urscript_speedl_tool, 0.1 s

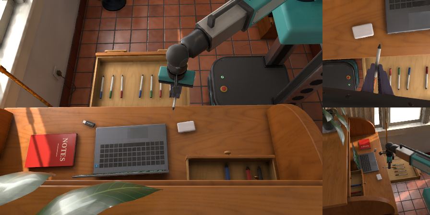R 32 859 429, 1 100 -1, -98 1 20, 10. Camera 1040, -3 92 40, 100 4 0

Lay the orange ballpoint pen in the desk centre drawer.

speedl(in_tool([-0.101, 0.208, 0.028, 0.00, -0.02, -0.15]), a=5)
rq_move(255)
